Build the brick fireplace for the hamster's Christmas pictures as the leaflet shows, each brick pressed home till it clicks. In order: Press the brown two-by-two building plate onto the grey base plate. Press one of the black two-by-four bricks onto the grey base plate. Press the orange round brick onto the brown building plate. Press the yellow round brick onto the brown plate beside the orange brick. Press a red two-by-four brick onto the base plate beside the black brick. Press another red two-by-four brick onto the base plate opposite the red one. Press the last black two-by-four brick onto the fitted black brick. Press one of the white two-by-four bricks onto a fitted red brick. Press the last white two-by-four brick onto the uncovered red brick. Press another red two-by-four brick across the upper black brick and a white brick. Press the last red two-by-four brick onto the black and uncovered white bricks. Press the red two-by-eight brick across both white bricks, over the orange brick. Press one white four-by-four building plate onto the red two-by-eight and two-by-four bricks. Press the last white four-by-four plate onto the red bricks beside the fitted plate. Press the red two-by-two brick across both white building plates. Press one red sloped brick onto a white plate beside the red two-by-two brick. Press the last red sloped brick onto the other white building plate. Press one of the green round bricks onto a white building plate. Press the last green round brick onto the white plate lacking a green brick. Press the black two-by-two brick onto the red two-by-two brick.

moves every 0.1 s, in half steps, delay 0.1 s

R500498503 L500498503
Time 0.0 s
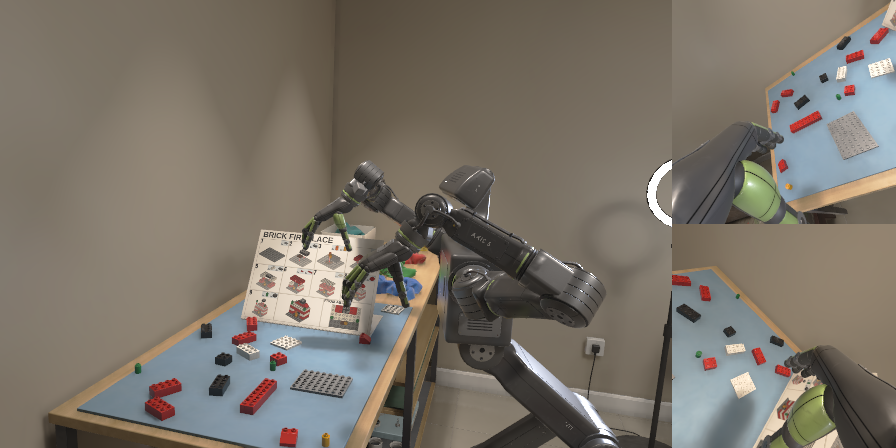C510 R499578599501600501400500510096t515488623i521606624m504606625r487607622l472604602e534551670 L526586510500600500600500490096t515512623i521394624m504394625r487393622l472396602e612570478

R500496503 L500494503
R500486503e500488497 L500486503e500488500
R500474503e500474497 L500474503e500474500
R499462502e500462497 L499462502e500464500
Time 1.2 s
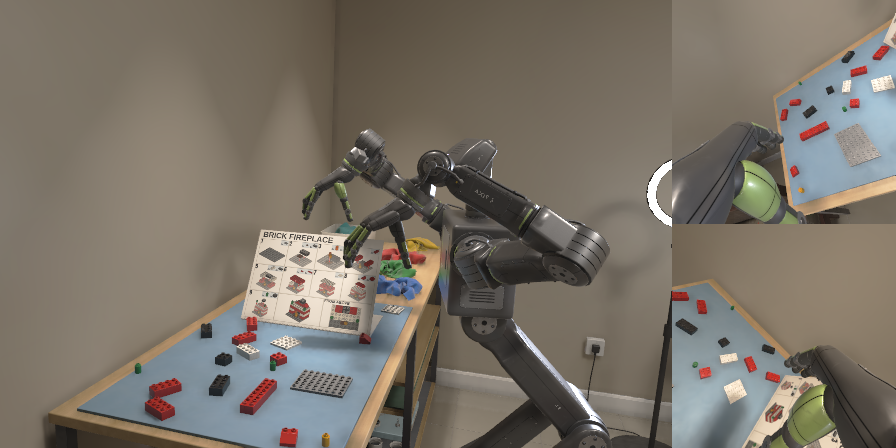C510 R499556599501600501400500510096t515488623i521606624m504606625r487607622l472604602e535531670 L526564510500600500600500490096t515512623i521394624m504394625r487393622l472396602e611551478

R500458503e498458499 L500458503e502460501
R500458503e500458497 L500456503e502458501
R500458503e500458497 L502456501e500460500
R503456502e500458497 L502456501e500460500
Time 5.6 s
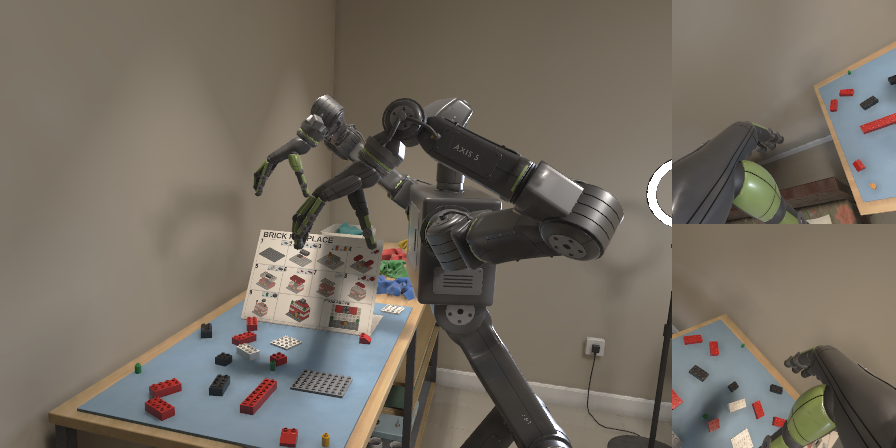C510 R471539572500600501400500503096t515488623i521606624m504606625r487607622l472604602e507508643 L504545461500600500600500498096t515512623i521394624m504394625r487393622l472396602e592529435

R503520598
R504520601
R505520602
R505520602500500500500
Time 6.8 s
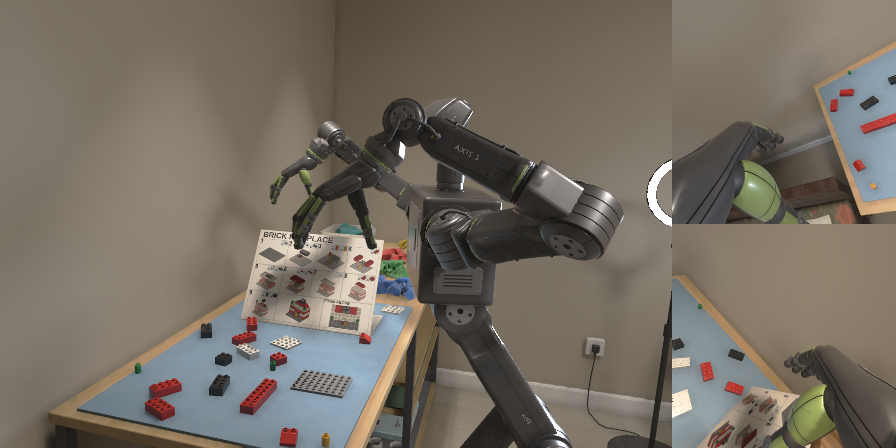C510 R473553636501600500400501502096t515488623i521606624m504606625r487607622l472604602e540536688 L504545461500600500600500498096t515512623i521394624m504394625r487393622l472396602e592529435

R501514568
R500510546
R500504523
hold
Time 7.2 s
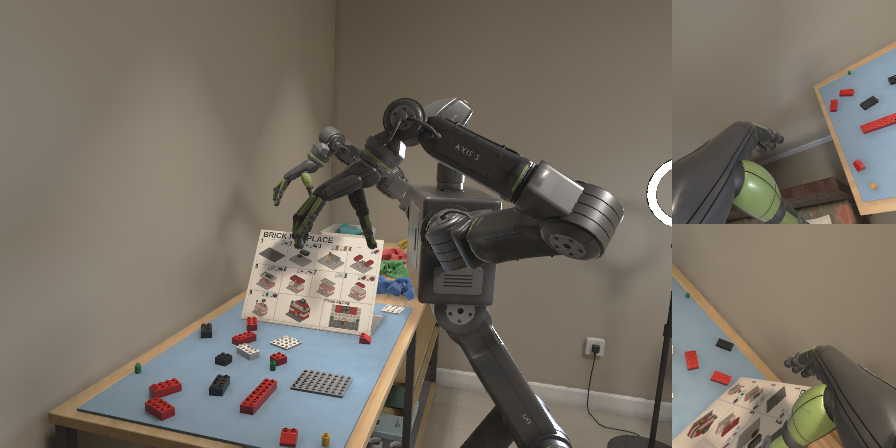C510 R473556649501600500400501502096t515488623i521606624m504606625r487607622l472604602e550542692 L504545461500600500600500498096t515512623i521394624m504394625r487393622l472396602e592529435

hold
R501498498499500502500
hold
hold
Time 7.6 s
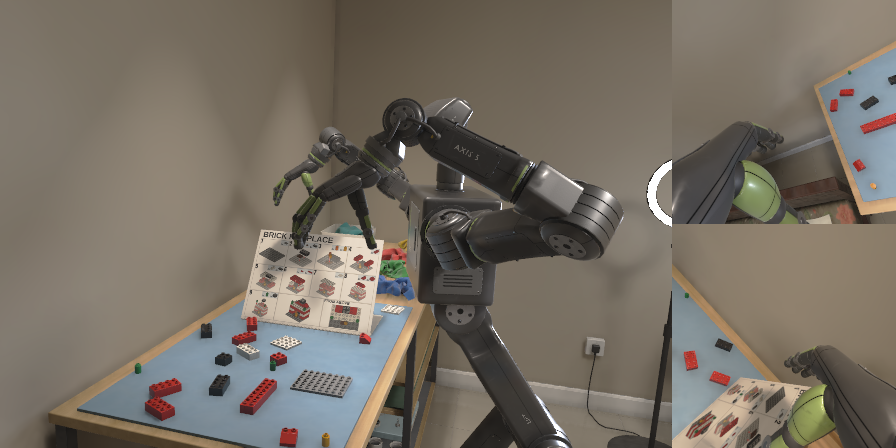C510 R473556650500600499400500502096t515488623i521606624m504606625r487607622l472604602e551543692 L504545461500600500600500498096t515512623i521394624m504394625r487393622l472396602e592529435

R501500496498500499500
R500504490494500498500
R501506483488500496500
R504508475482502494500
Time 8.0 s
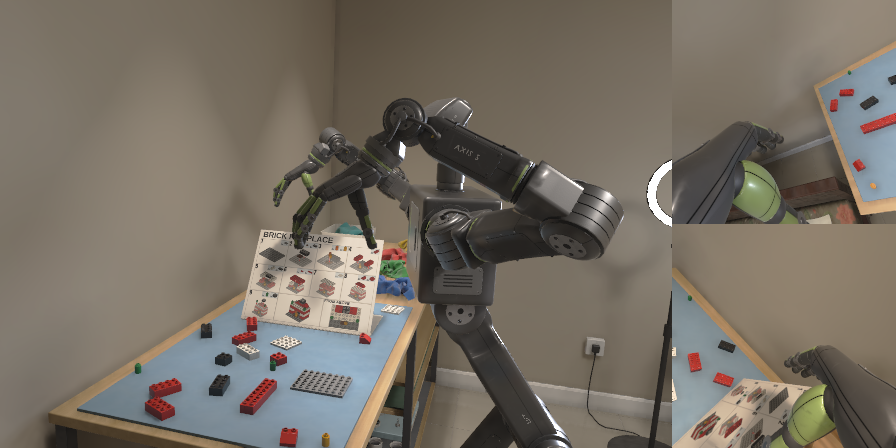C510 R473556648501600496400501502096t515488623i521606624m504606625r487607622l472604602e551543692 L504545461500600500600500498096t515512623i521394624m504394625r487393622l472396602e592529435

R504510468476502492500
R506512462472502491500
R508510456467504487500
R512508449461504482500
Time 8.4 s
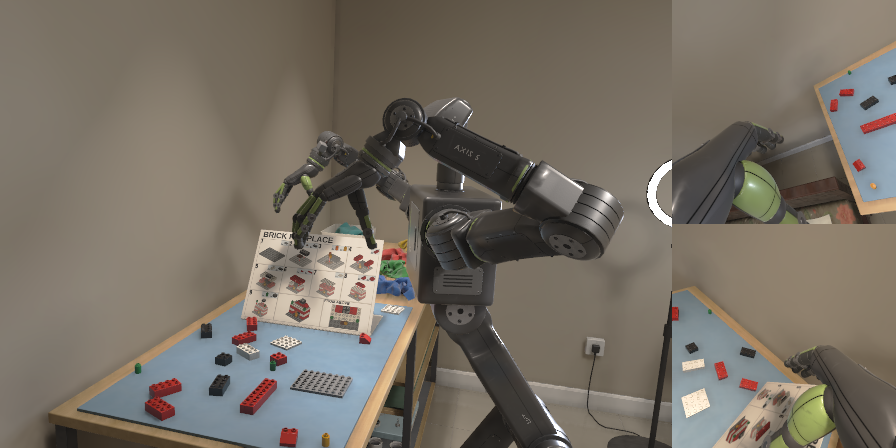C510 R474559641506598481400507503096t515488623i521606624m504606625r487607622l472604602e550543692 L504545461500600500600500498096t515512623i521394624m504394625r487393622l472396602e592529435

R511506443456506482500
R513502440451510478500
R515494438448512473500
R513486440443514466500
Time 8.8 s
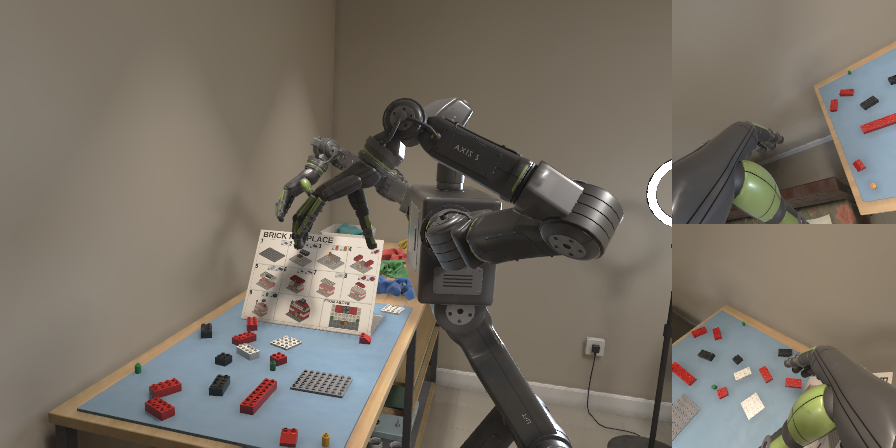C510 R478560628518585450403522503096t515488623i521606624m504606625r487607622l472604602e550545693 L504545461500600500600500498096t515512623i521394624m504394625r487393622l472396602e592529435

R511480440438516463500
R508472443436520459500e503502500
R504464448435522453500
R497456458433524446500
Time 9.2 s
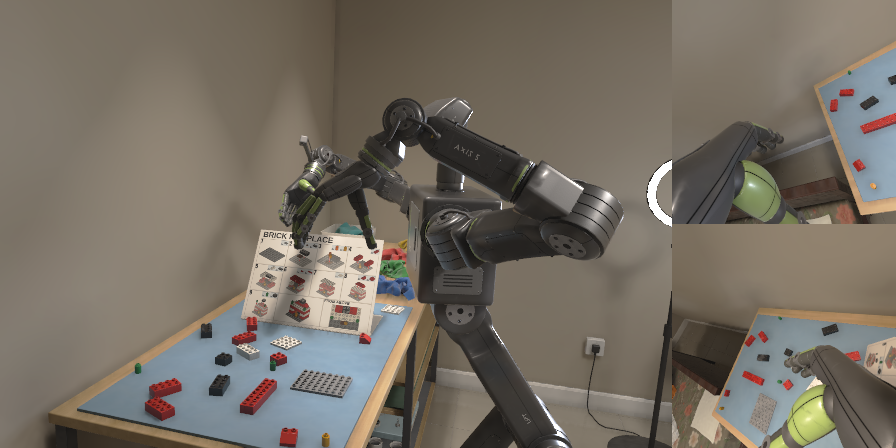C510 R481553612528541413415553498096t515488623i521606624m504606625r487607622l472604602e550546693 L504545461500600500600500498096t515512623i521394624m504394625r487393622l472396602e592529435

R489452469431526439500
R477448480428528433500
R465450493427530427500
R454456508427530421500
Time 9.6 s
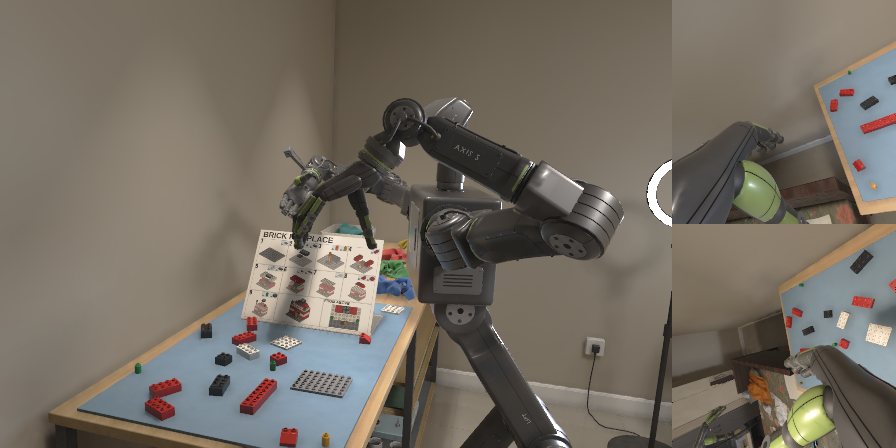C510 R476540605513480403446581476096t515488623i521606624m504606625r487607622l472604602e550548693 L504545461500600500600500498096t515512623i521394624m504394625r487393622l472396602e592529435

R444464520426530416500
R436478534426528413500
R429492547424528409500
R426500557422528411500
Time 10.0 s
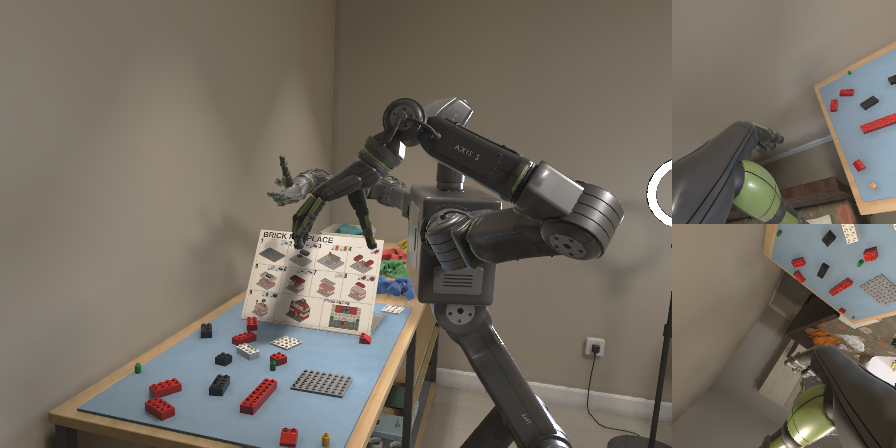C510 R464532610472441425485580443096t515488623i521606624m504606625r487607622l472604602e550551693 L504545461500600500600500498096t515512623i521394624m504394625r487393622l472396602e592529435

R430496562422530415500
R443482562424530425500
R458460558425528433500
R478442551428524443500
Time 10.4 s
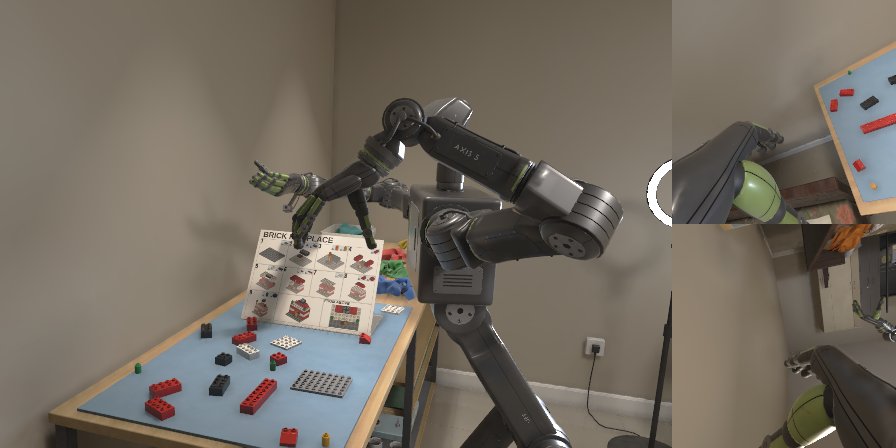C510 R445530626417449478507529405096t515488623i521606624m504606625r487607622l472604602e551552693 L504545461500600500600500498096t515512623i521394624m504394625r487393622l472396602e592529435

R500434540433522446500
R515444529438518445500
R521466521446514446500e512490504
R521492519450512444500e506498502
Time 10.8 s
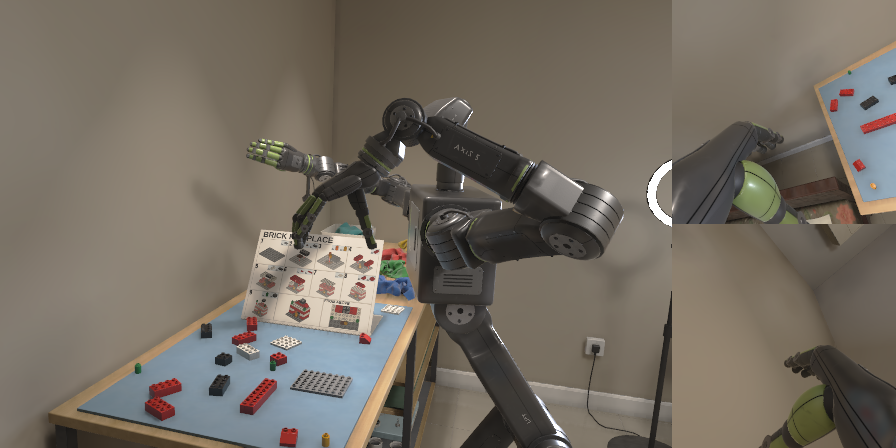C510 R445519635402485509494480402096t515488623i521606624m504606625r487607622l472604602e554550694 L504545461500600500600500498096t515512623i521394624m504394625r487393622l472396602e592529435

R515520519455514440500e502500501
R509536524458516440500e494500501
R505550526461518440500e488502499
R507556528462522441500e487500497
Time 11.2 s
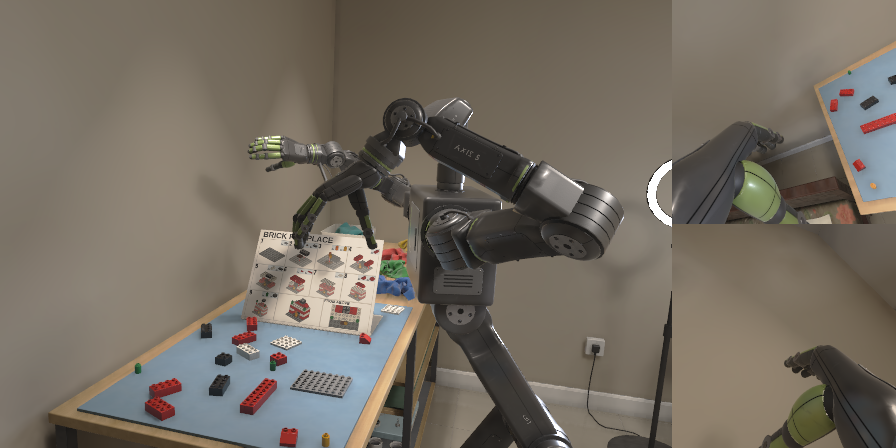C510 R448526640407534517469457415096t515488623i521606624m504606625r487607622l472604602e555549694 L504545461500600500600500498096t515512623i521394624m504394625r487393622l472396602e592529435

R511556526465522443500e486502499
R517554523468522446500e485500496
R524550521472522448500e484502498
R529544517475522451500e482504497
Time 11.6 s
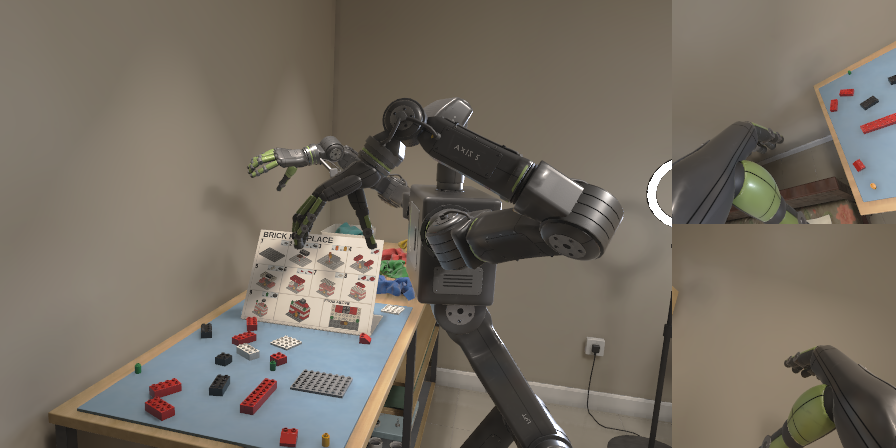C510 R452540645433573516438458434096t515488623i521606624m504606625r487607622l472604602e552550693 L504545461500600500600500498096t515512623i521394624m504394625r487393622l472396602e592529435

R533540513478520453500
R536534510480520457500
R534530508482518461500
R535526507484516465500e490504500
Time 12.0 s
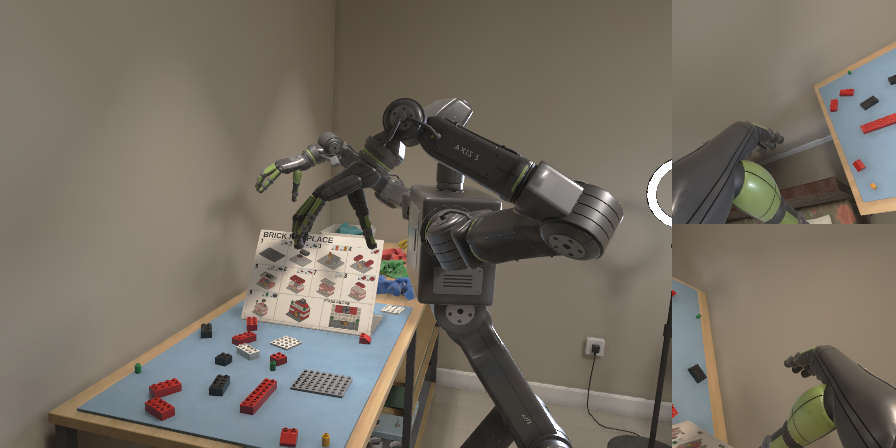C510 R460549648464593510417473451096t515488623i521606624m504606625r487607622l472604602e550550693 L504545461500600500600500498096t515512623i521394624m504394625r487393622l472396602e592529435

R532520507489514469500e487506497
R531516506491514473500e490504497
R528512503491512476500
R523510503493510480500
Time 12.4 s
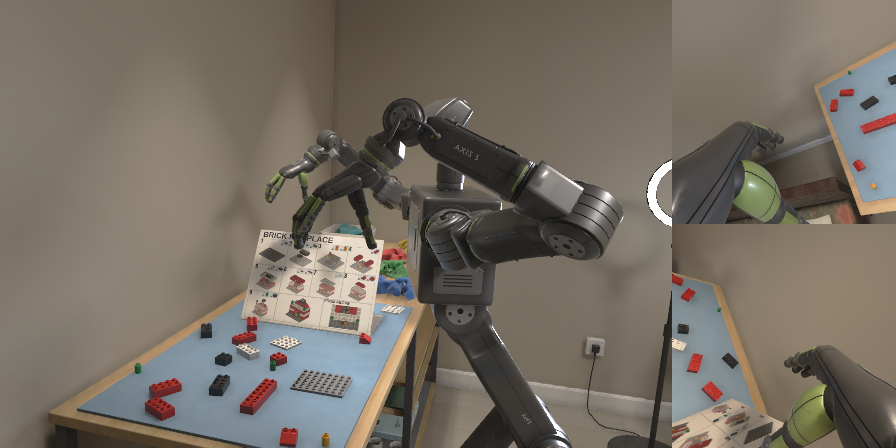C510 R468554649487599504408489463096t515488623i521606624m504606625r487607622l472604602e548551692 L504545461500600500600500498096t515512623i521394624m504394625r487393622l472396602e592529435

R520506503495506484500
R516504502497506488500
R512502501497504490500
R506500499499502494500
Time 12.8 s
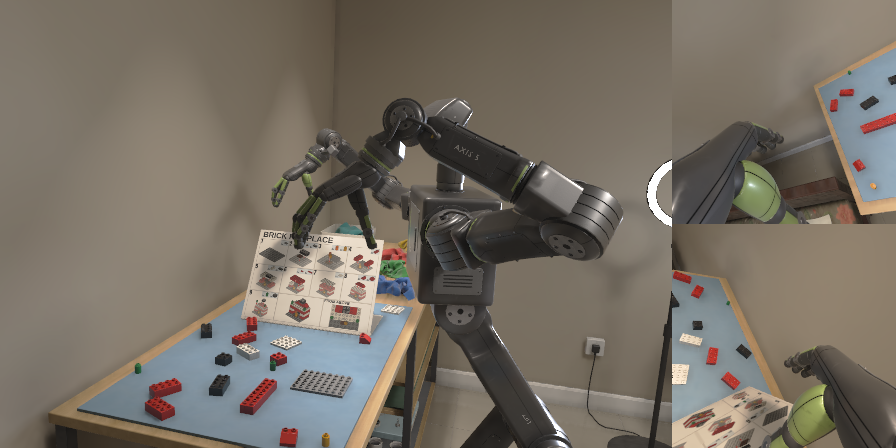C510 R472556649498600500405498468096t515488623i521606624m504606625r487607622l472604602e547551692 L504545461500600500600500498096t515512623i521394624m504394625r487393622l472396602e592529435

R502500501
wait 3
Rm500499500
Ri498500500m500485500r500492501l500499501
Ri496500500m500453485r500462496l502480507
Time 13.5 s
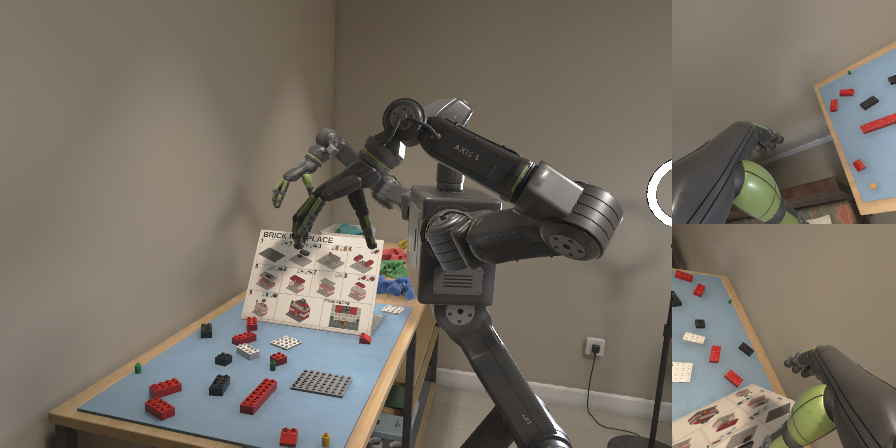C510 R473556649500600500405500468096t515488623i521606624m504606625r487607622l472604602e547551692 L504545461500600500600500498096t515512623i521394624m504394625r487393622l472396602e592529435

Ri495500500m501445465r502437471l505448498
Rm502459453r502447450l507438471
Ri498500500m502483465r502474452l505459452
Rm501495483r501496473l502486462
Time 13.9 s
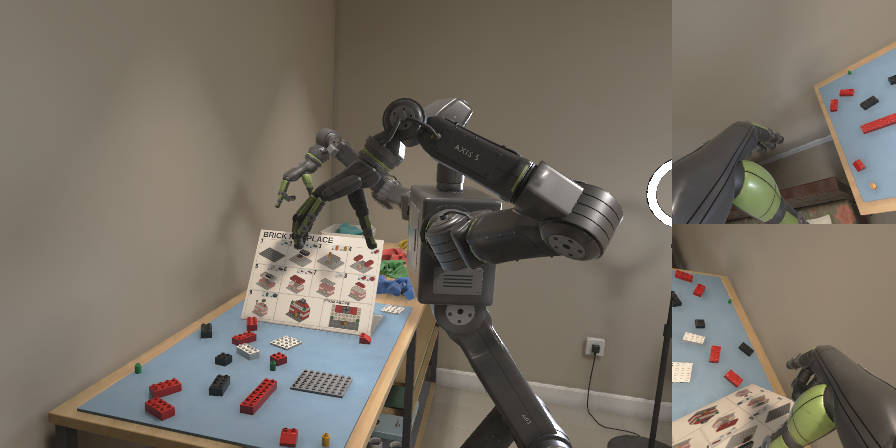C510 R473556649500600500405500468074t515488623i516605624m505549592r489544594l477552599e547551692 L504545461500600500600500498096t515512623i521394624m504394625r487393622l472396602e592529435

Rl500500483
hold
R502492504t500511501i500489501m500500499r500500499l501501498
R505478514r500500499
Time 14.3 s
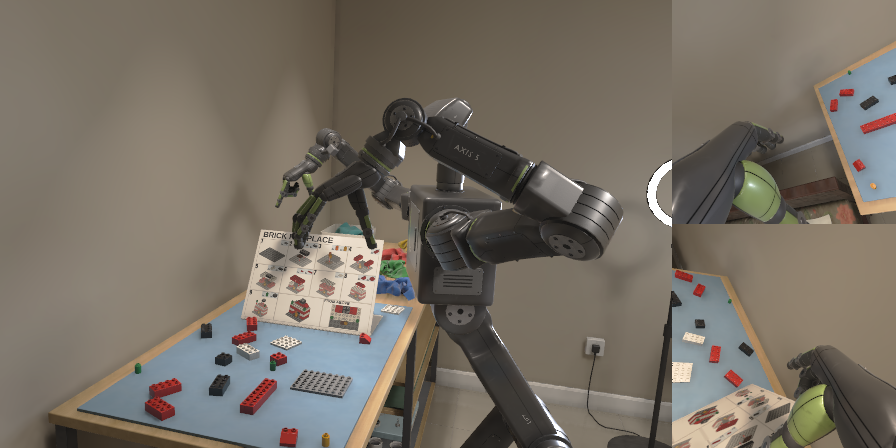C510 R473556649500600500405500468072t515488623i515605624m506544575r490540567l478538561e547551692 L504545461500600500600500498096t515512623i521394624m504394625r487393622l472396602e592529435

R512478537t500513500i500487500
R522492567t500510496i500487489l500500499
R530510589498502499500t500512490i500486484
R531524594t501512484i501489485
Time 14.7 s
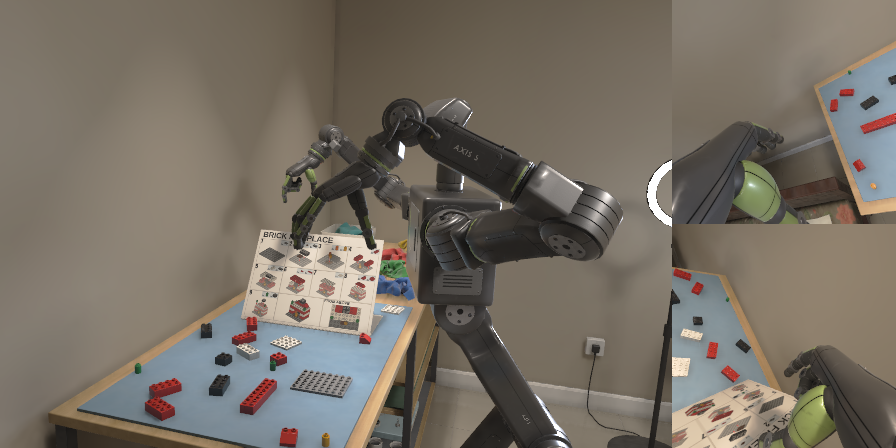C510 R475553657500600500405500468047t515503623i515587623m506544574r490540566l479539560e551550693 L504545461500600500600500498096t515512623i521394624m504394625r487393622l472396602e592529435

R529540590500502500500t501510486i501490492
R525556582t501511491i501490497
R522572570500502500500t501510497i501494499
R518582556500504500500t501510499i501495500
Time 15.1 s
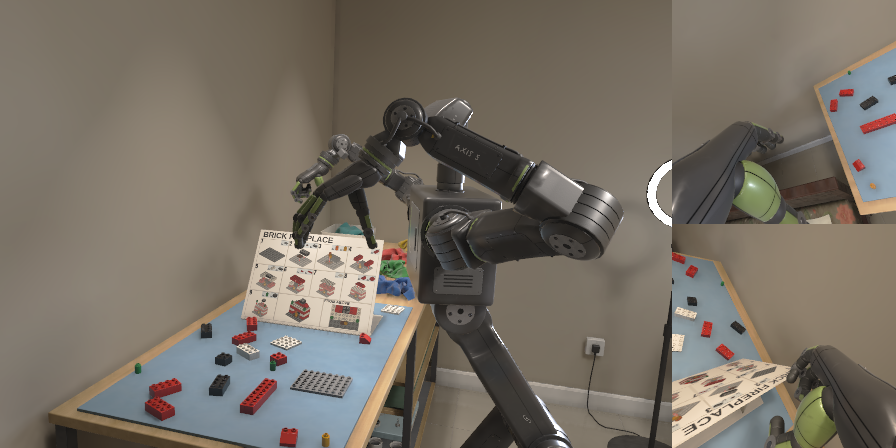C510 R481562677500600500405500470025t517518607i517572608m506544574r490540566l479539560e569549695 L504545461500600500600500498096t515512623i521394624m504394625r487393622l472396602e592529435

R515588547t500501500i500499500
R512594540t500501499i501494498m500500498r500500498l500500498
R509598534500502500500t500501500i500498500m500499500r500500499l501500500
R509598532t500503500m500500501r500500501l500500501
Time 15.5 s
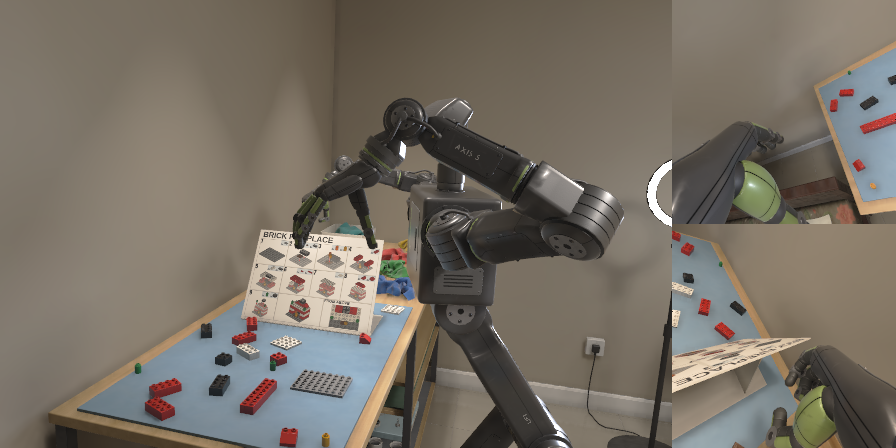C510 R485578687500600500404500471016t517525606i517568607m506544574r490540566l479539559e581545693 L504545461500600500600500498096t515512623i521394624m504394625r487393622l472396602e592529435

R509598532500502500500t500502500i500498500m500500501r500500501l500500501
R509596532500502500500t500507497i501492497m500500497r500501498l500501498
R510598533502504501500t500501500i500498500m500500499r500500499l501500500
R509596532i499503501m500500501r500500501l500500501
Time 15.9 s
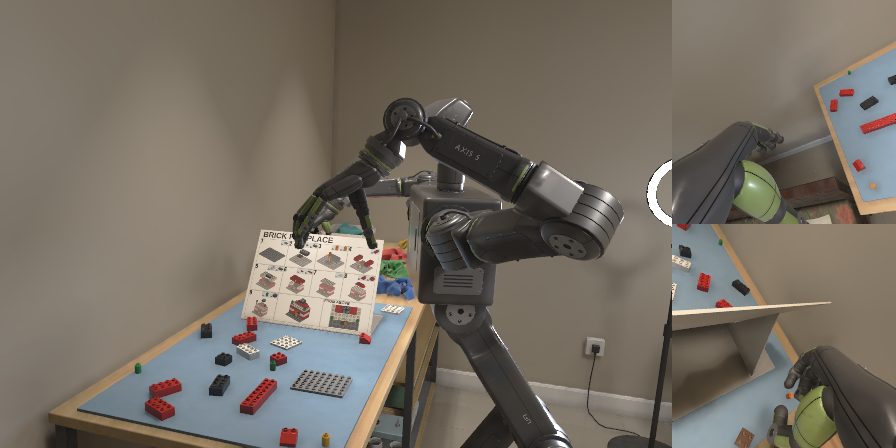C510 R487603695500600499404500473010t517528606i518563606m506543573r490540565l479539559e583544693 L504545461500600500600500498096t515512623i521394624m504394625r487393622l472396602e592529435

R510598530500502500500i499505502
R507596530r500500501
R509596532500502500500
R508592529
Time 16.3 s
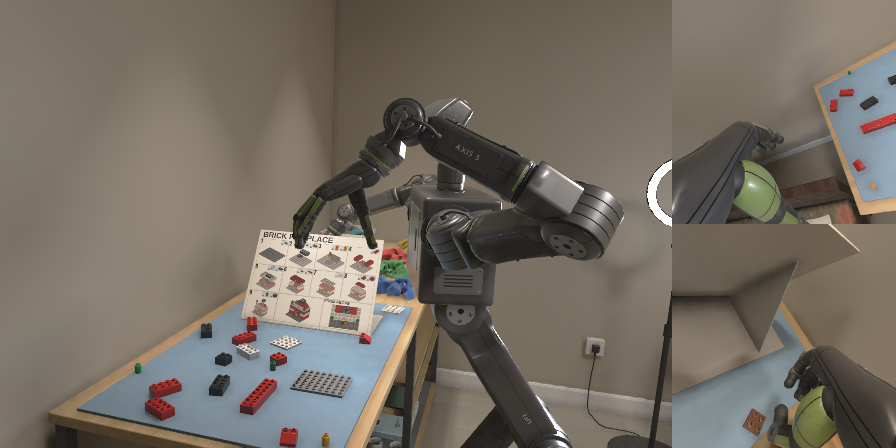C510 R489624703500600499403500475011t517528606i517566608m506543574r490540566l478539560e579547694 L504545461500600500600500498096t515512623i521394624m504394625r487393622l472396602e592529435

R506578522
R503558512503502500500
R502532504
R500512500
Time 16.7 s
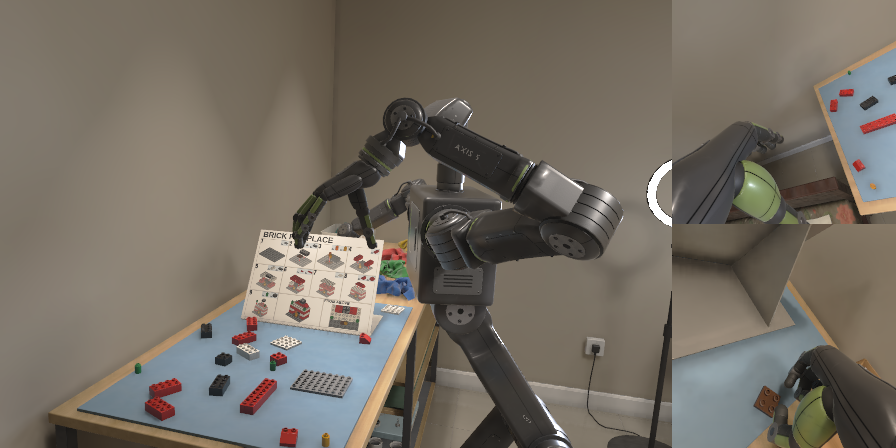C510 R491642708500600500403500476012t517528606i517566608m506543574r490540566l478539560e572552695 L504545461500600500600500498096t515512623i521394624m504394625r487393622l472396602e592529435

hold
hold
hold
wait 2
R500496497
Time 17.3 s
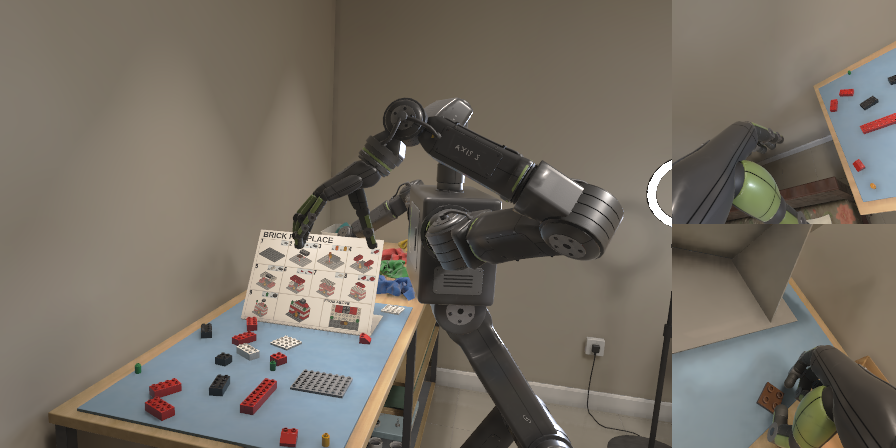C510 R491644708500600500403500476012t517528606i517566608m506543574r490540566l478539560e571552695 L504545461500600500600500498096t515512623i521394624m504394625r487393622l472396602e592529435

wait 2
R498498499
hold
R498500499
R498512496499498502500
R496524495
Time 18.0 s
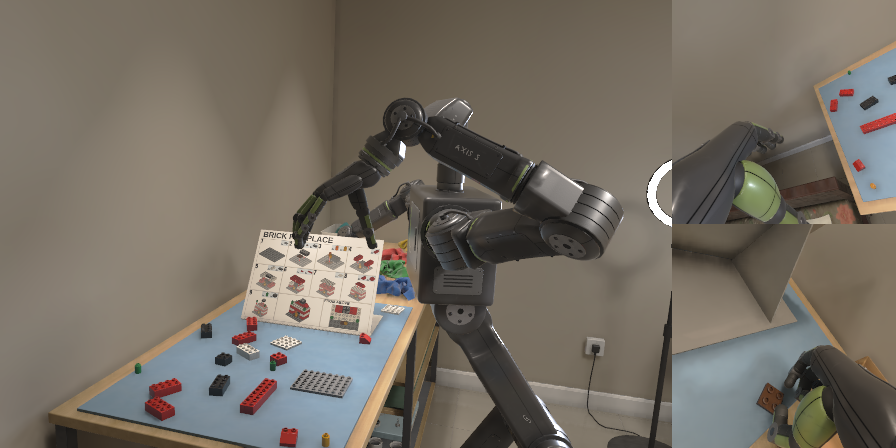C510 R491643708500600500403500476012t517528606i517566608m506543574r490540566l478539560e571552695 L504545461500600500600500498096t515512623i521394624m504394625r487393622l472396602e592529435

R496526495
R498522499
R500512500
hold
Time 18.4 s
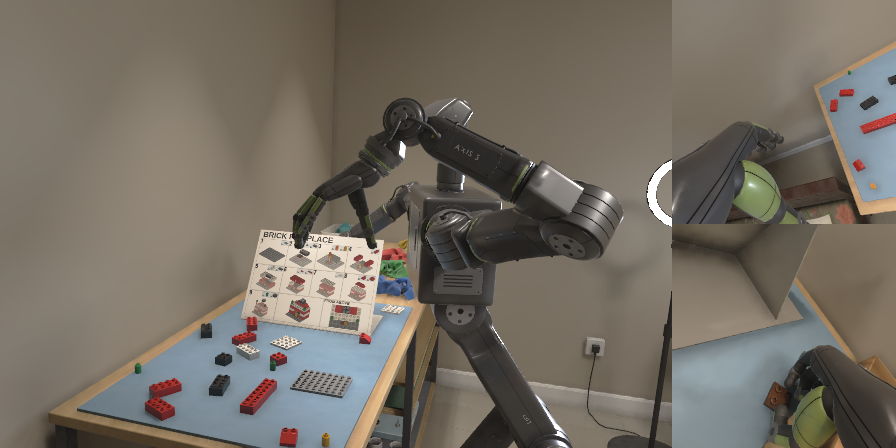C510 R491649707500600500403500476012t517528606i517566608m506543574r490540566l478539560e568554695 L504545461500600500600500498096t515512623i521394624m504394625r487393622l472396602e592529435

hold
Rt500505500i500495500
hold
Ri500495500
Rt500498500i500499500
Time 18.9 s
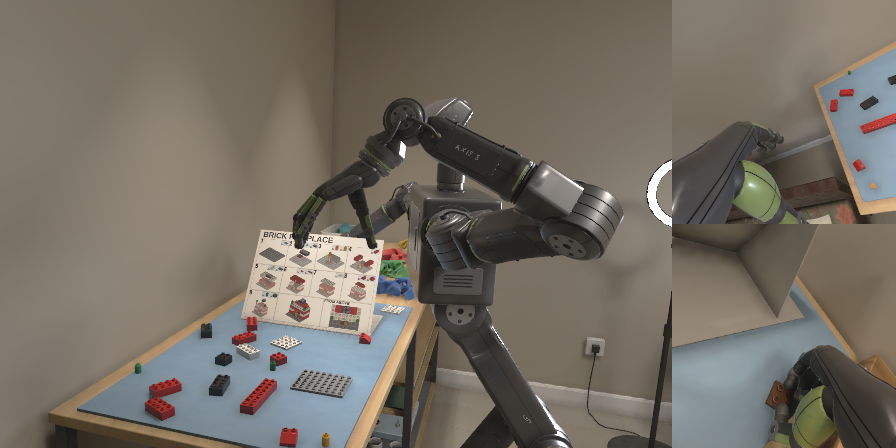C510 R491649707500600500403500476008t517530606i518564608m506543574r490540566l478539560e568554695 L504545461500600500600500498096t515512623i521394624m504394625r487393622l472396602e592529435

Rt501500499i501497498m500500499r500500499l501500499
Rt501503498i501495497m500500497r500500497l501500497
Rt501505498i501494498
Rm500500497r500500497l501500497
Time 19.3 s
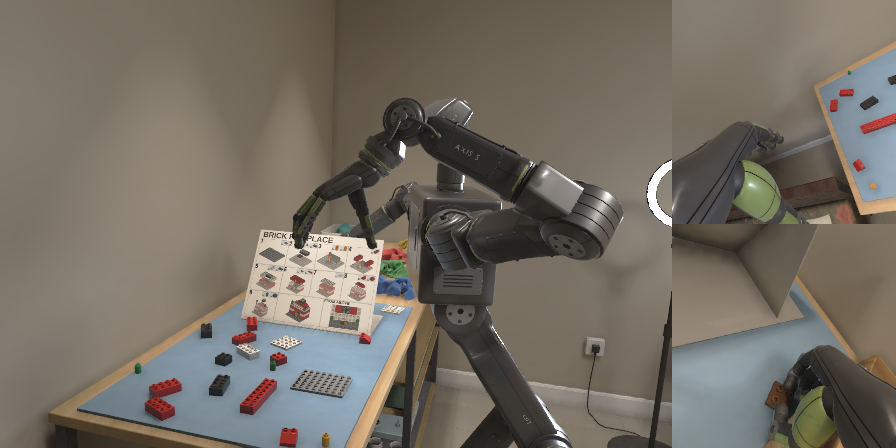C510 R491649707500600500403500476008t518530606i518562608m506543572r490540564l479539558e568554695 L504545461500600500600500498096t515512623i521394624m504394625r487393622l472396602e592529435

Rt500505498i501494498m500500497r500500497l501500497
Rt500506497i501494497m500500497r500500497
Rt500505498i501494498m500500497r500500497l500500498
Rm500500497r500500497l500500498
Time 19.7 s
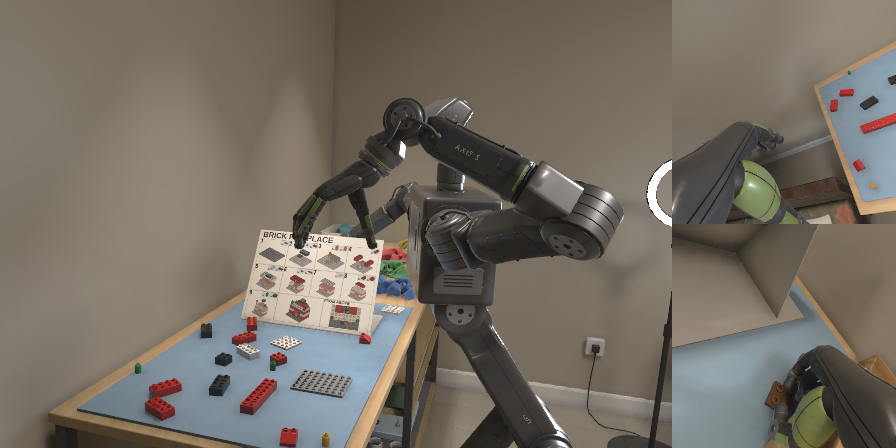C510 R491649707500600500403500476007t518530607i518562608m506543569r490540561l479539555e568554695 L504545461500600500600500498096t515512623i521394624m504394625r487393622l472396602e592529435

Rm500500497l500500498
R500490497t500506497i501494497m500500497r500501498l500501498
R500470497500502500500m500500497
R496444495500504500500m500501498r499501498l500501499
